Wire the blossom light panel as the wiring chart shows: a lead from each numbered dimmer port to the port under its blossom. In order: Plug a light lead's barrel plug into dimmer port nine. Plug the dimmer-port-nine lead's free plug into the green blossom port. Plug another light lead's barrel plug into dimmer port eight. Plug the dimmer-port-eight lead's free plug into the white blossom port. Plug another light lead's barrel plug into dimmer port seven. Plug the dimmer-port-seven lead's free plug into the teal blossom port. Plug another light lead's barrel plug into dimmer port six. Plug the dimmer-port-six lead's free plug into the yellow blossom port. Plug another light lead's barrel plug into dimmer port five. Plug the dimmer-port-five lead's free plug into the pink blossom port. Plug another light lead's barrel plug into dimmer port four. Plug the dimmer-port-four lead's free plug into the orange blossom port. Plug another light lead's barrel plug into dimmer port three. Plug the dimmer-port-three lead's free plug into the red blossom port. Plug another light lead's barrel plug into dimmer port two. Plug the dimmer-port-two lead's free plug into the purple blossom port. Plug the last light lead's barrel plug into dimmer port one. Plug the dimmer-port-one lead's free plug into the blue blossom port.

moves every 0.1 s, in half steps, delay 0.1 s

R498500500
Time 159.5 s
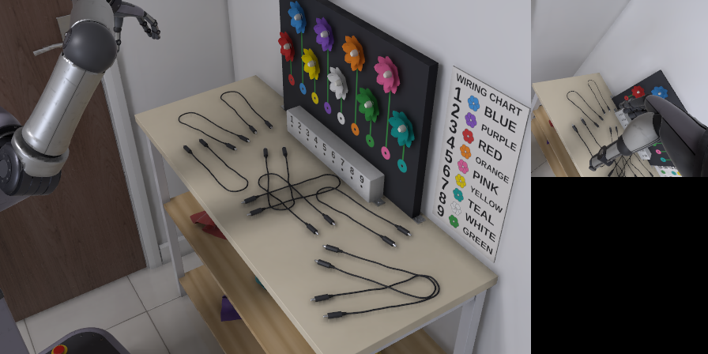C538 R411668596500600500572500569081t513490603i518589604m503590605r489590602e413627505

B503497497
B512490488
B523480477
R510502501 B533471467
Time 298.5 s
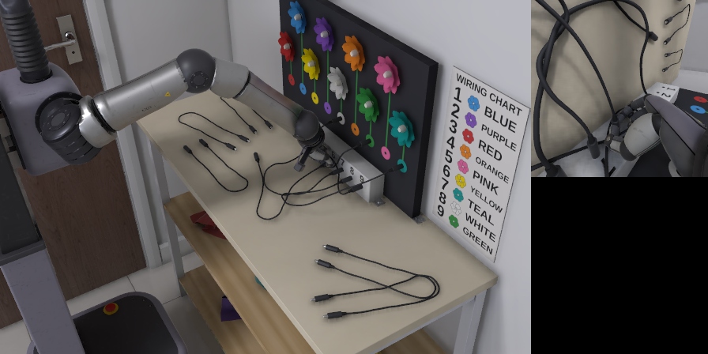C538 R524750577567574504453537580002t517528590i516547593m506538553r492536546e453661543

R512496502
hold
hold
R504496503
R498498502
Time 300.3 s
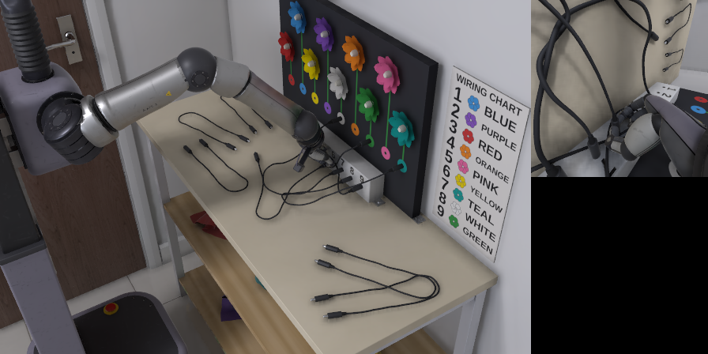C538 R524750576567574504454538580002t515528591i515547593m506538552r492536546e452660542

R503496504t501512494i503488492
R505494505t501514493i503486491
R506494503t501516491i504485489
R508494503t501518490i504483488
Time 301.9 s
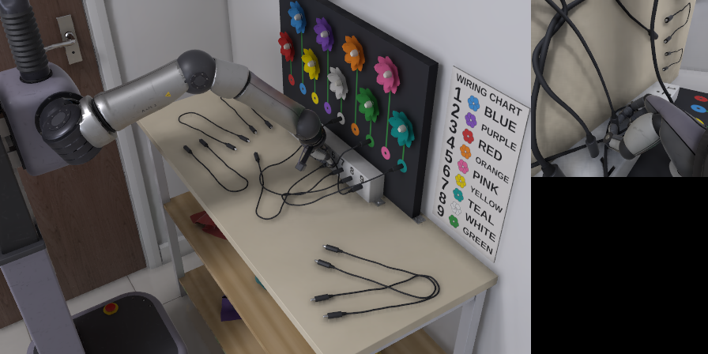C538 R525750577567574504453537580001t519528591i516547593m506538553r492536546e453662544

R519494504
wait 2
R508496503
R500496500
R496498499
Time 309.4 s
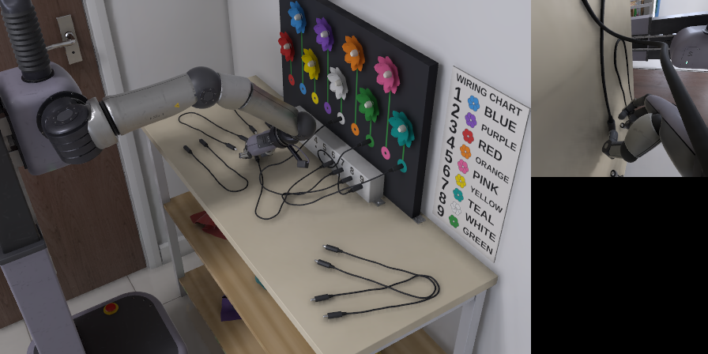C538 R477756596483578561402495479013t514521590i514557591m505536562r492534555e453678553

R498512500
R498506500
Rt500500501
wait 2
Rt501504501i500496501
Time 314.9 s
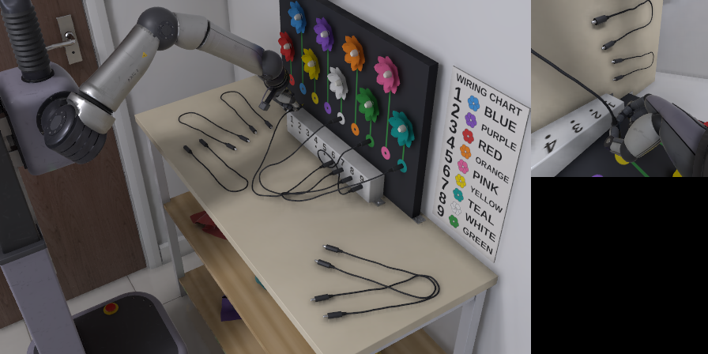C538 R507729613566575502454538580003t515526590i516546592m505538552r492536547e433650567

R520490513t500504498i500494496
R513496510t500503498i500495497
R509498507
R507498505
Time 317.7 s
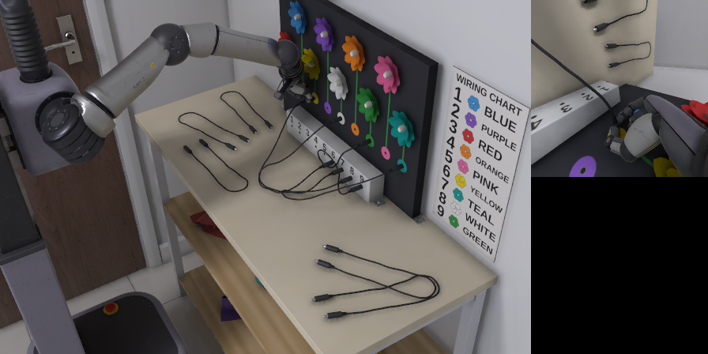C538 R514728617564577502454537580003t516527590i515546593m505538552r492536547e437658568

R510496501
hold
Rt500519489i505480484
hold
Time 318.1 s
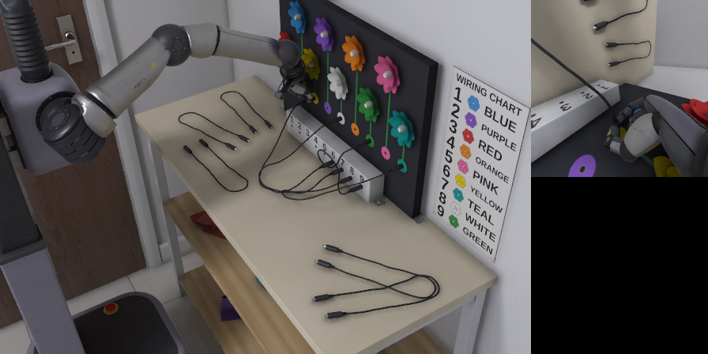C538 R514727617564577502454537580002t516527590i515546593m505538552r492536547e437659568

hold
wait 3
R506496499
R506496501
R508496501
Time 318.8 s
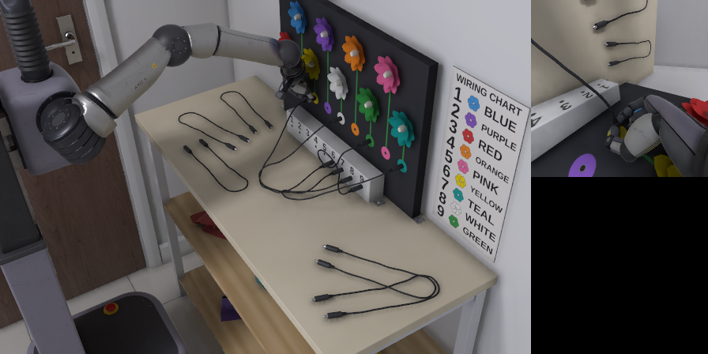C538 R515727617564577502454537580002t516527590i515546593m505538552r492536547e437659568

R510496501t500518489i505479483
R512496500
R514498500
R514498502
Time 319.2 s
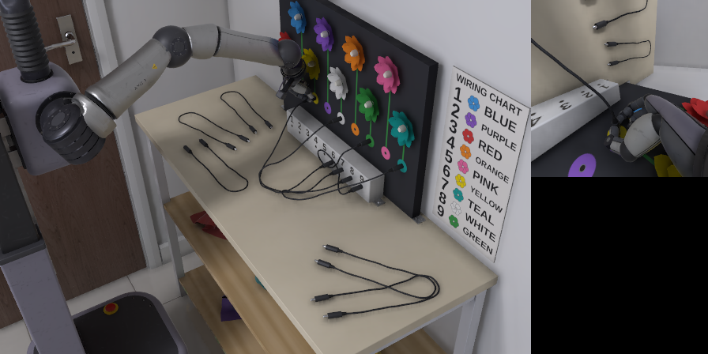C538 R515728617564577502454537580002t516527590i516546593m505538552r492536547e438660568

R515498504
hold
Rt501519489i505480484
R513496504
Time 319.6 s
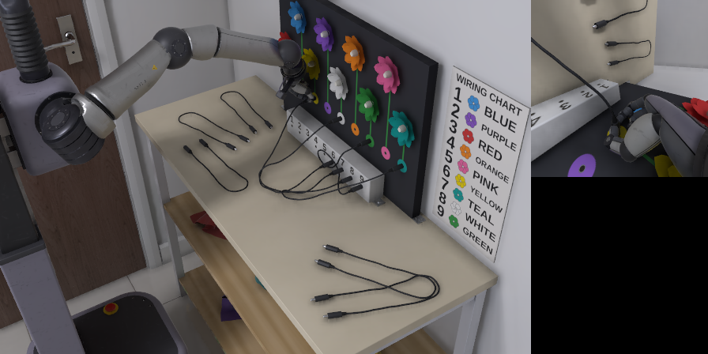C538 R515728618564577502454537580002t517527590i516546593m505538552r492536547e438660568

R513494504
R514494502
R514496502
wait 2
R506496501
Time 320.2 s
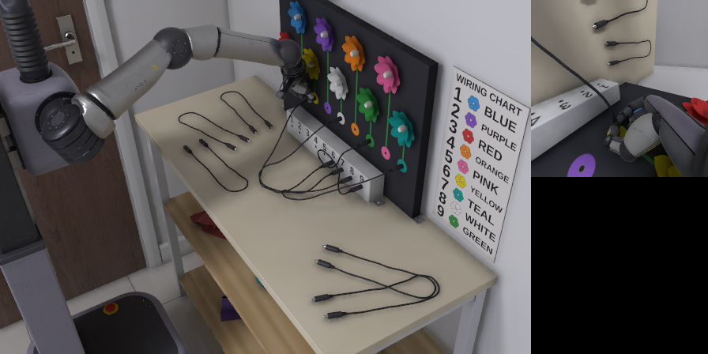C538 R515728618564577502454537580002t517527590i516546593m505538552r492536547e438661568

R498496500
R494496499
R492496497
hold
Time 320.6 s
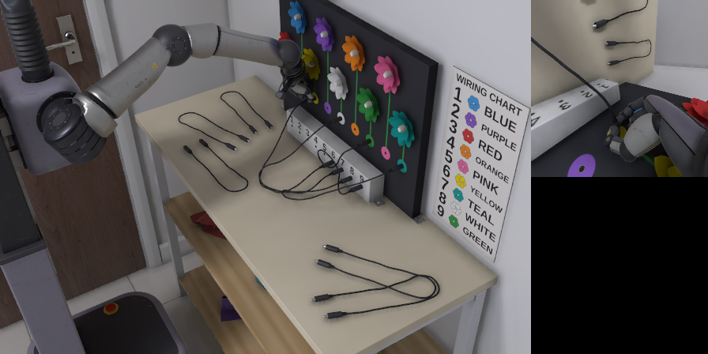C538 R515728618565576502454537581002t517527590i515546594m505538552r492536547e437658569

hold
hold
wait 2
R494496499498500500500t501510495i503488493
Rt501500500i500499500
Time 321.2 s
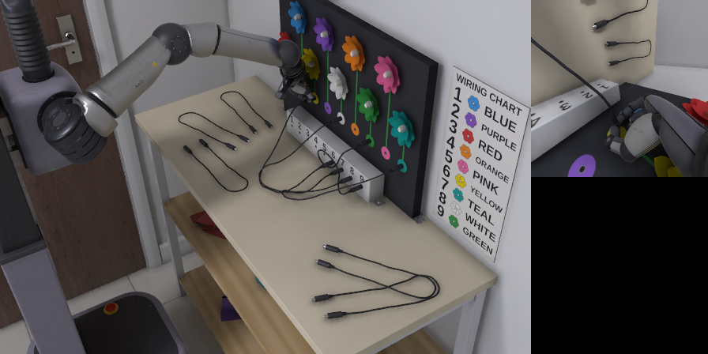C538 R515728617565576502454537581002t516527591i515546594m505538552r492536547e437658569

Rt500498500i500501500
Rt500497500i500503500
Rt500496499i500504499
Rt499496500i499507499m500499502r500499502
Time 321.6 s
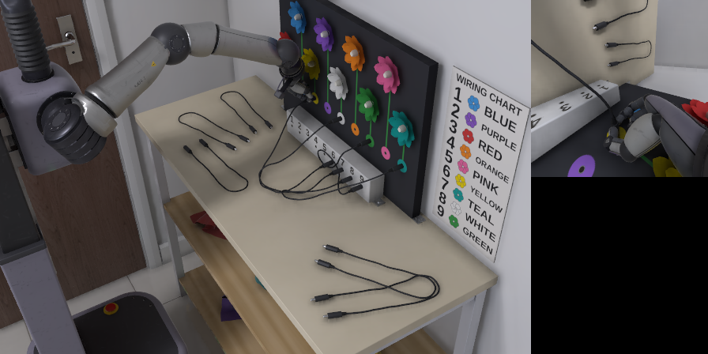C538 R514727617564576501454538580006t516524591i515548594m505538552r492536547e436658569

Rt499500500i499505498m500499506r500499504
Rt499503500m500498506r500498505
Ri500500499m500499506r500499505
Rm500500504r500499504
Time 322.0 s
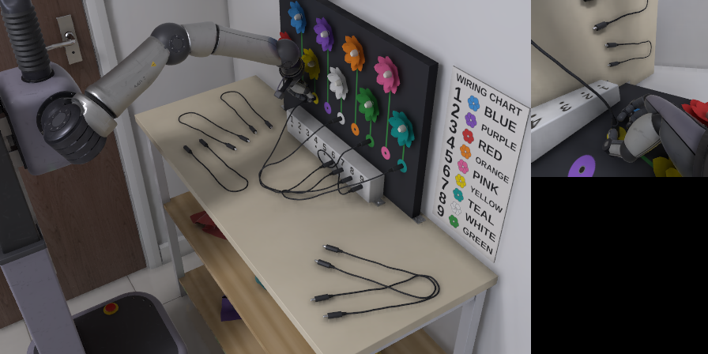C538 R514727617564576501454538580008t515524591i515554592m505536558r492534551e436658569

R496496501m500501503r500500503
R494490503m500501502
R488482502
R478474499
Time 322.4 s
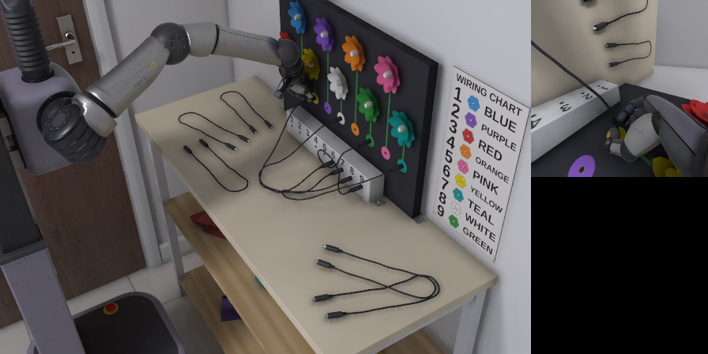C538 R514727617564576501454538580007t515525590i515554592m505536562r492534555e436657569

R462468491e475448491
R443466479e465426478
R423464466e453408468
R406464448
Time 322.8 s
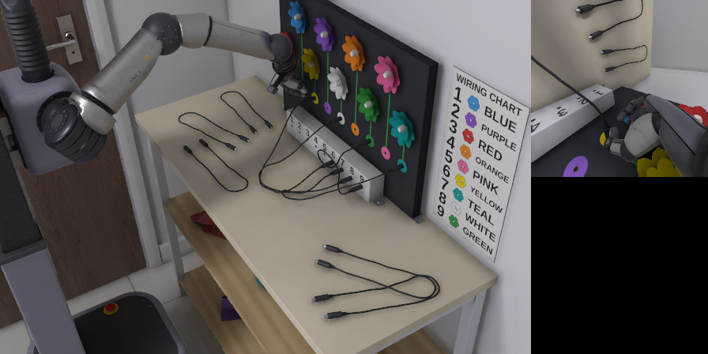C538 R507722615565576501454538580007t515525590i515554592m505536562r492534555e430646566

R399464439
R398468435
R409472439
R424476448
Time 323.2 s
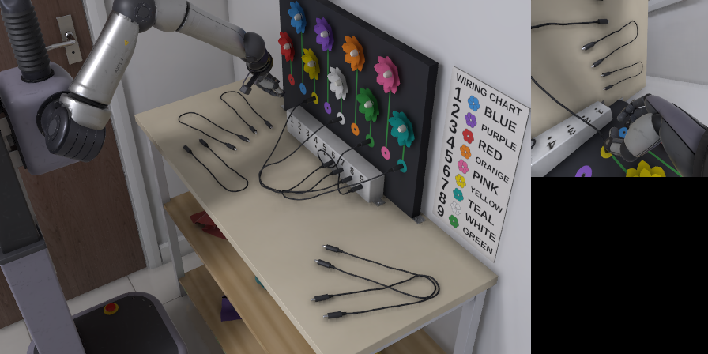C538 R490716605565576501454538580007t515525590i515554592m505536562r492534555e418630558

R440480460e460460461
R456486470
R471490482
R485494490
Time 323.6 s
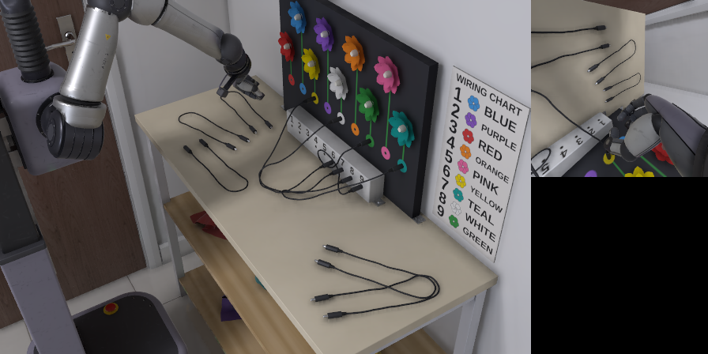C538 R480713598565576501454538580007t515525590i515554592m505536562r492534555e412624552

hold
hold
hold
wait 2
B500496500
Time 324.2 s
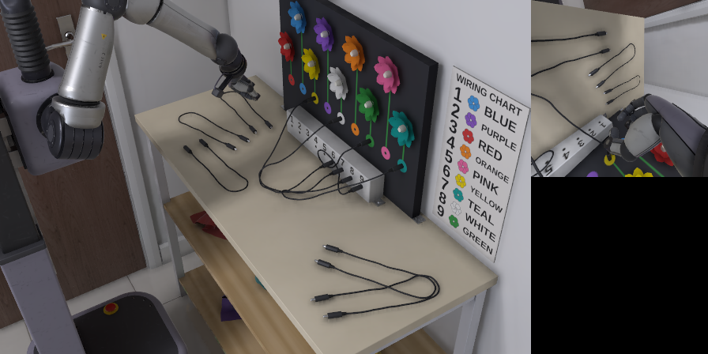C538 R479712597565576501454538580007t515525590i515554592m505536562r492534555e412624552

B500484500
B501471500
B501467500
B501475500
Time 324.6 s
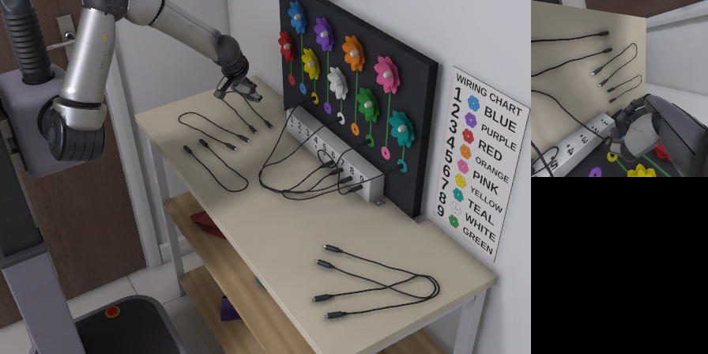C538 R483712591565576501454538580007t515525590i515554592m505536562r492534555e417624544

R498500502
hold
hold
hold
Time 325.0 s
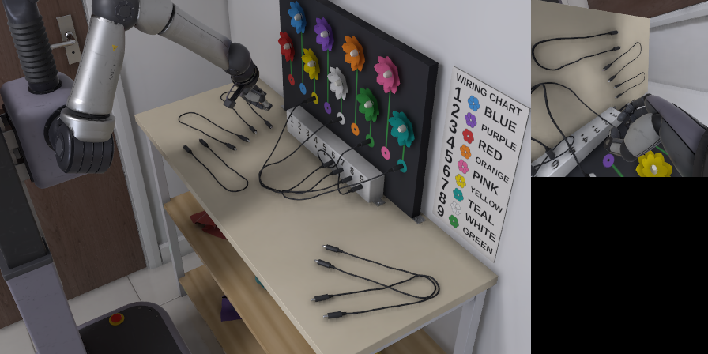C538 R485712587565576501454538580007t515525590i515554592m505536562r492534555e418624542

hold
hold
hold
hold
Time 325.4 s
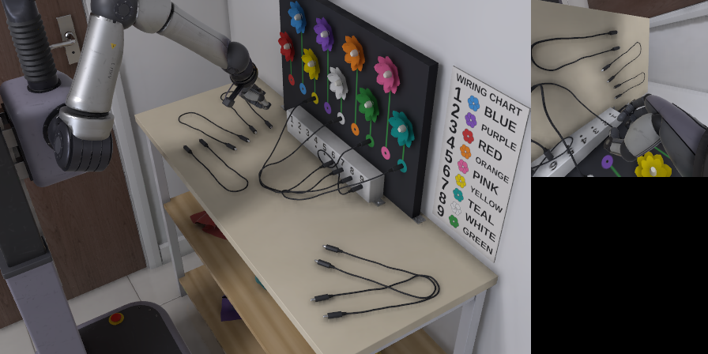C538 R486713587564576501454538580007t515525590i515554592m505536562r492534555e418624541

R503502494502500502500
R511506480506500503500
R521512463511500505500
R529516448515500506500
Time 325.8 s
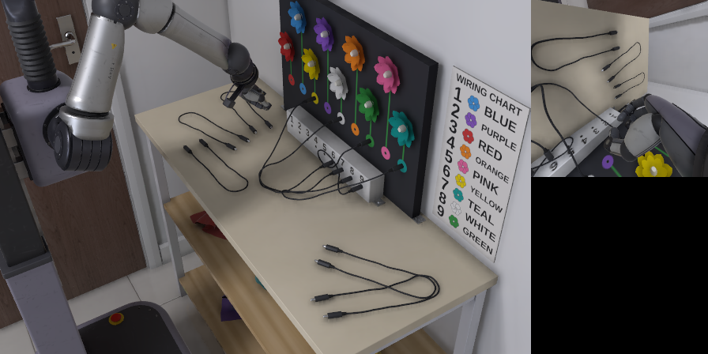C538 R487713585564577503454536581007t515525590i515554592m505536562r492534555e422623538

R539518430519500510500
R547522415522500511500
R557524400526500513500e578530387
R562528391528500514500e575542383
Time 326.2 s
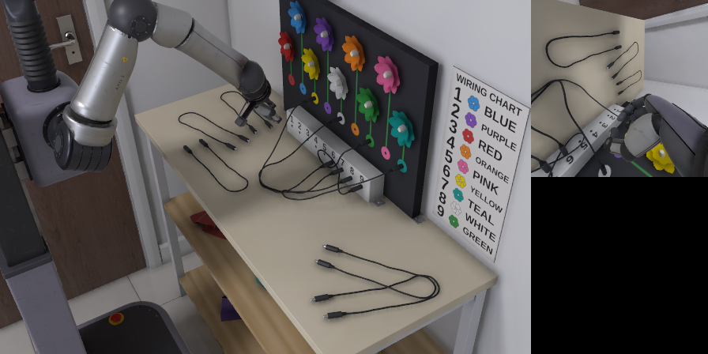C538 R494717573559580512452523584007t515525590i515554592m505536562r492534555e434626522

R566530386530500514500
R571534394530500514500
R581542425524500511500
R591554460517500510500
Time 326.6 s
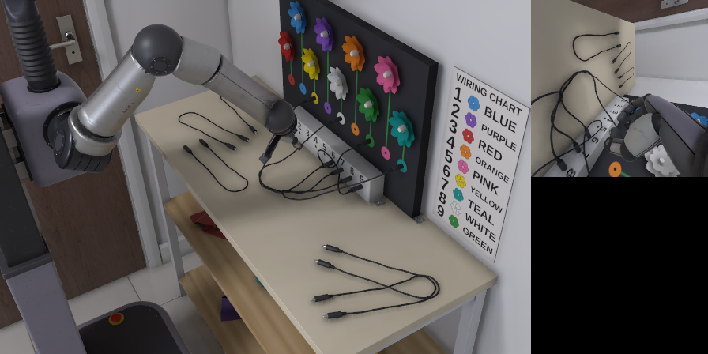C538 R506722554552581527450503587007t515525590i515554592m505536562r492534555e447636505

R590564492511500505500
R576572510506500503500
R550572511
R527566508e533566506
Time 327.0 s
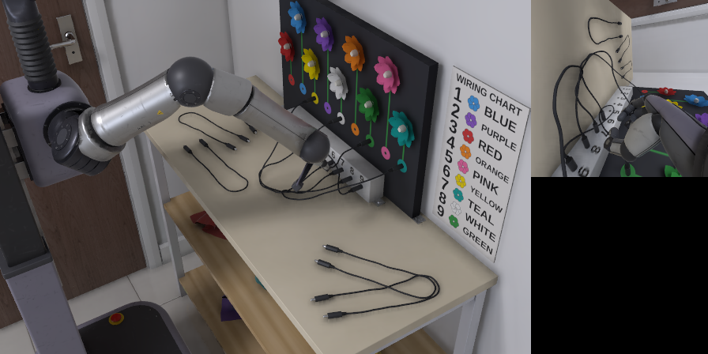C538 R521734552548581532450496586007t515525590i515554592m505536562r492534555e458653509

R509552505502502498500
R503538504
R498520502
R498508502
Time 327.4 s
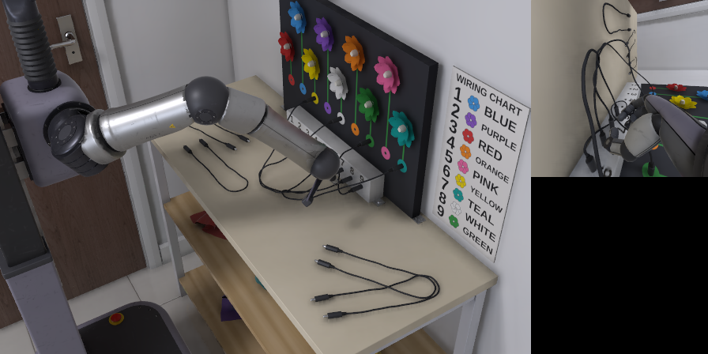C538 R523743553549581533451495587007t515525590i515554592m505536562r492534555e461659508

hold
hold
hold
R507502507
R520506513
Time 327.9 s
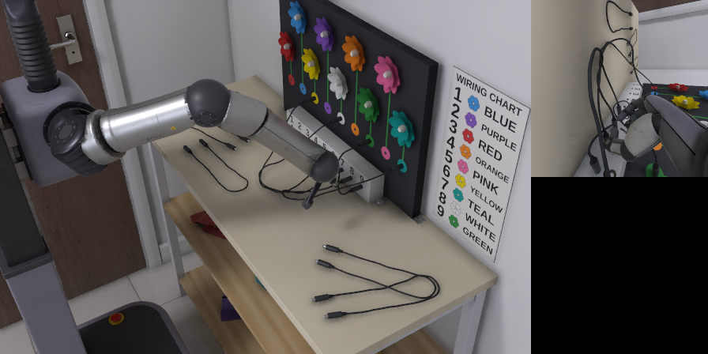C538 R523744553549581533451495587007t515525590i515554592m505536562r492534555e461660508

R533510522
R540512527
R538520527
R531528522500500500500
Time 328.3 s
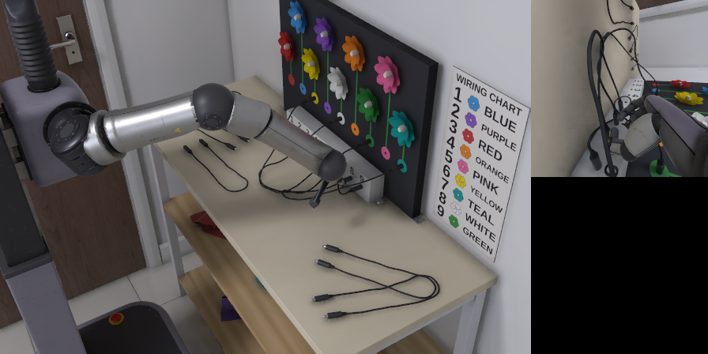C538 R529746556549581532451495587007t515525590i515554592m505536562r492534555e464667514

R518526516
R509518507
hold
hold
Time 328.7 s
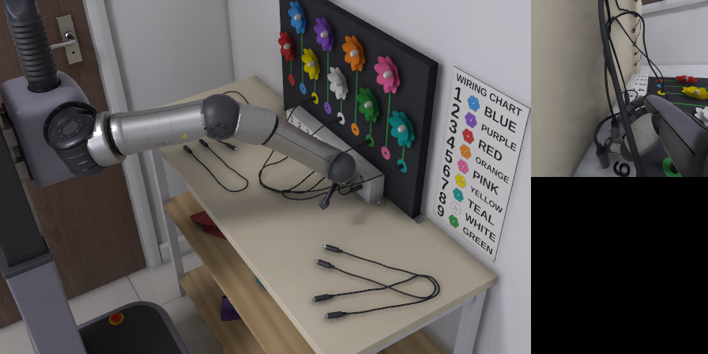C538 R533750559549581533450495587007t515526590i515554592m505536562r492534555e465673516

hold
R500502502t500498501i500501500
R500502502
R501504504
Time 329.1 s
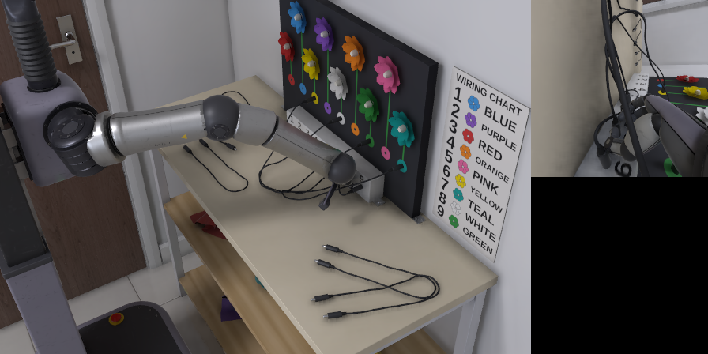C538 R533750559549581532451495587007t515526590i515554592m505537562r492534555e465673516

hold
Rt500497501
R500502502
Rt500497500i500501500
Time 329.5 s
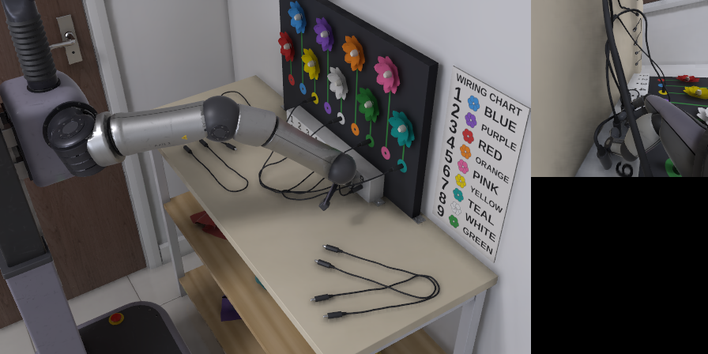C538 R533751559549581533451495587007t514525591i515554592m505537562r492534555e465674517

hold
hold
hold
R500500500t500503501i500496501
